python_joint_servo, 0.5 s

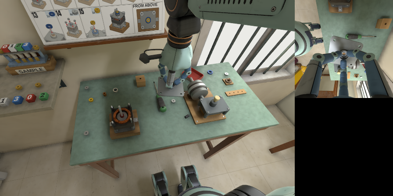R joints -10 -10 107 -3 72 41, 346 54 228, 0 -1 -100, 87 -50 0, 18, tips 0 -15 145, 16 8 145, -16 8 145. Torso joints 150. Base. Camera 54 195 571, 57 -12 -81, -20 -98 0
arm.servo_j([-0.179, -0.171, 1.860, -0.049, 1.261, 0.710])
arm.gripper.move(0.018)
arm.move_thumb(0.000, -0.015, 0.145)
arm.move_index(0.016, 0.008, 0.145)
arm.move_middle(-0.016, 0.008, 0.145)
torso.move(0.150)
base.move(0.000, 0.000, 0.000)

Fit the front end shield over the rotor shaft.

arm.servo_j([-0.579, -0.042, 1.772, -0.115, 1.257, 0.925])
arm.gripper.move(0.003)
arm.move_thumb(0.000, -0.008, 0.141)
arm.move_index(0.005, 0.003, 0.139)
arm.move_middle(-0.005, 0.003, 0.139)
